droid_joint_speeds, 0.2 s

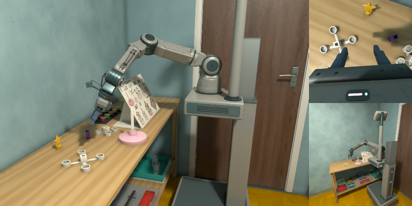R joints -17 69 58 82 -95 53 -103, 548 505 154, 44 23 -87, 45 -89 -1, 64. Torso joints 599. Base. Camera -34 1408 525, 28 -92 -27, -96 -29 0

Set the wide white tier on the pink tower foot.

[-0.41, 0.41, -0.01, -0.64, 0.01, -0.11, -0.54, 0.41, -0.003, 0.000, 0.000, 0.00]
